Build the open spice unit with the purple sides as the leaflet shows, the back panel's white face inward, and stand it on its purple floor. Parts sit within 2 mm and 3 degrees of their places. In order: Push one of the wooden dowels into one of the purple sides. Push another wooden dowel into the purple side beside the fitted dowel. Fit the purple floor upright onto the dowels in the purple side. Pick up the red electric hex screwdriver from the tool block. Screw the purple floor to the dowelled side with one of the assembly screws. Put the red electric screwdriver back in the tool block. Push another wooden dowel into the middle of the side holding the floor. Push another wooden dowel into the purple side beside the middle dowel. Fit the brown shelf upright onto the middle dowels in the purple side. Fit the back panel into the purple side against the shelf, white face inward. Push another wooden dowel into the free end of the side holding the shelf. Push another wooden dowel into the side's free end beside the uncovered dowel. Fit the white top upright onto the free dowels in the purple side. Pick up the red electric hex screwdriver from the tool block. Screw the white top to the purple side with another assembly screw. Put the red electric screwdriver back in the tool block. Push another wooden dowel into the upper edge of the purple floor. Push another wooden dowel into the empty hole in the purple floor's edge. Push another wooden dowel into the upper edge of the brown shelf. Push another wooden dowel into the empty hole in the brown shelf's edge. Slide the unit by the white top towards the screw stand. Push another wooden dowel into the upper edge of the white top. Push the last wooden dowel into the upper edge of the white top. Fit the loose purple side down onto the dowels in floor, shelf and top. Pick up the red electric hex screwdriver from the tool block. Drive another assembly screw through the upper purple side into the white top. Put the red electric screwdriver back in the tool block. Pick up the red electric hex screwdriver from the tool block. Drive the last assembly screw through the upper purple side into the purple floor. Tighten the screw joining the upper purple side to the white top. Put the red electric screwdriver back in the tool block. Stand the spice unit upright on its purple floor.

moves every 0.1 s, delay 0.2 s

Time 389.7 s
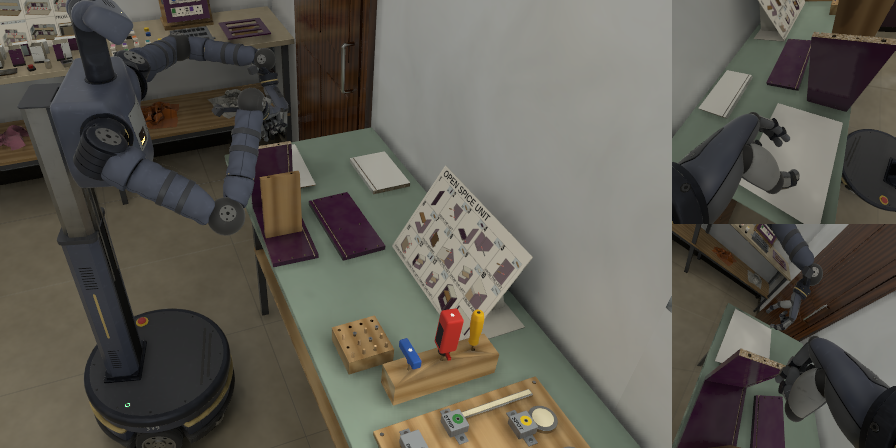C539 R448735640515598511502489599000t521544580i518547624m506544574r490540566l478539560e433737548 L442766708459589478414471543045t515483625i524423626m506423625r490459566l478461559e365713749

R475502547500506499500 L520506507500486507500
R476507546500506499500 L519506508501486508500
R478518541500505499500e497496534 L520506508501486508500
R482531534500504499500e500492519 L520507508500486508500
R489542522500503499500e500498505 L520506507500486508500
